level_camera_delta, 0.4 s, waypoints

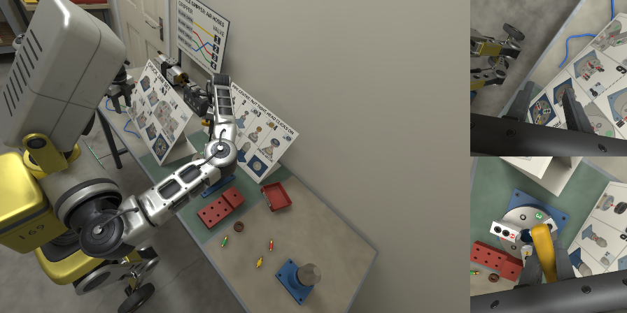R 34 596 633, 0 100 0, 14 0 99, 17. L -324 608 687, 0 100 0, 41 0 91, 43. Base. Camera 820, 17 75 63, 98 -21 0

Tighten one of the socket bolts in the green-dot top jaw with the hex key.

R500500500500394500483 L500500500 B500500500
